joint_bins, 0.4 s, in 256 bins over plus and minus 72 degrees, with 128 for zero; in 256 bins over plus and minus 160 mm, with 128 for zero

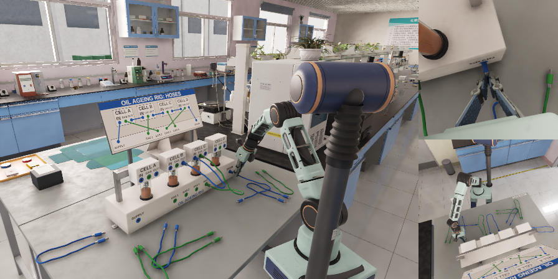R joints 2 37 -14 90 32 40 -55, 652 -74 48, 34 14 -93, 35 -94 -1, 6. Torso joints 272. Base. Camera -441 663 727, 83 -43 -34, -45 -89 2

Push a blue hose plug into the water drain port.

129 127 128 129 128 128 127 47 128 128 128 128
